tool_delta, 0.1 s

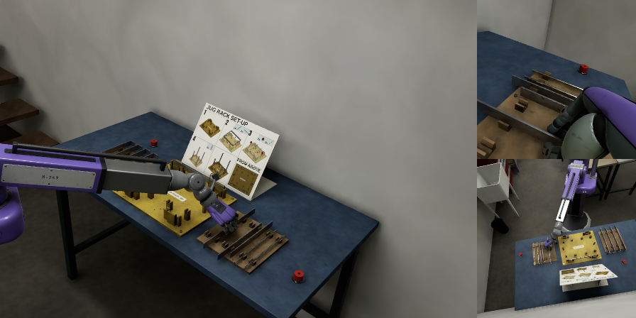R 66 1074 1349, 25 92 30, 78 -1 -63, 13, tips 15 33 122, 21 59 122, 4 61 123, -13 63 119, -28 63 107. Base. Camera 1105, 4 50 86, 100 -9 0

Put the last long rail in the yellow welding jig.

R498500504500500500493t500504500i500498499m500496500r500496500l500497500
